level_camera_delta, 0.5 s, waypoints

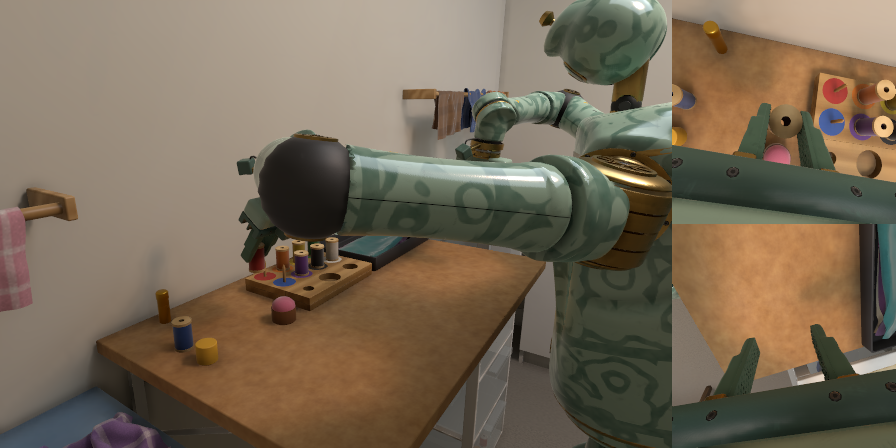R 311 236 988, -11 99 8, -79 -14 60, 55. L -145 255 749, -46 82 35, 61 0 79, 29. Base. Camera 1238, 0 26 96, 100 1 0

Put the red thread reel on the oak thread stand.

R500500500500500500500 L494507607500500500471 B500500500
